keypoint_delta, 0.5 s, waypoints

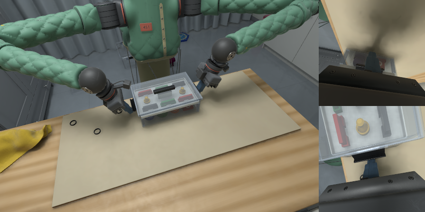R -166 545 473, 40 91 12, 28 0 -96, 0. L 125 545 556, -41 90 -12, 27 0 -96, 0. Camera 587, -6 74 67, 100 8 0

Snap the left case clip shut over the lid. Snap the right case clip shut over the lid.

R500500501 L496495499
